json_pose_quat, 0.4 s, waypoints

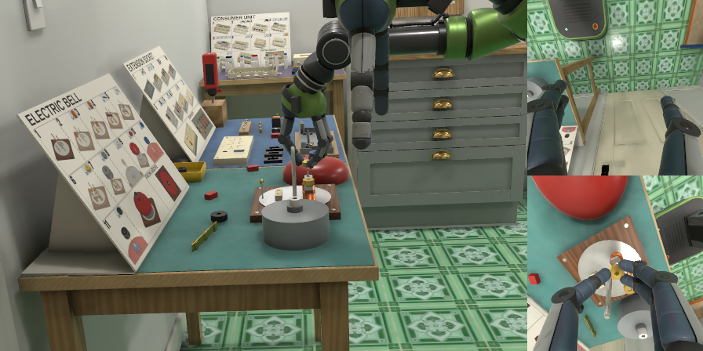R 473 -276 910, -1 0 -100, -93 38 1, 11, tips 0 -14 145, 12 14 146, -12 13 146. L 411 290 1114, 0 0 -100, 17 98 0, 126, tips 0 75 145, 12 -74 147, -12 -74 147. Base. Camera 479 930 1255, 6 -95 -30, -100 -5 -6
{"right": {"position": [0.473, -0.276, 0.910], "rotation": [0.004, 0.557, -0.830, -0.002], "gripper": 0.011, "thumb": [0.000, -0.014, 0.145], "index": [0.012, 0.014, 0.146], "middle": [-0.012, 0.013, 0.146]}, "left": {"position": [0.411, 0.290, 1.114], "rotation": [0.000, 0.087, 0.996, 0.002], "gripper": 0.126, "thumb": [0.000, 0.075, 0.145], "index": [0.012, -0.074, 0.147], "middle": [-0.012, -0.074, 0.147]}, "base": [0.000, 0.000, 0.000]}

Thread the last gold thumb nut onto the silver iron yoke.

{"right": {"position": [0.473, -0.276, 0.906], "rotation": [0.002, 0.557, -0.830, -0.001], "gripper": 0.000, "thumb": [0.000, -0.004, 0.141], "index": [0.012, 0.006, 0.143], "middle": [-0.012, 0.005, 0.144]}}
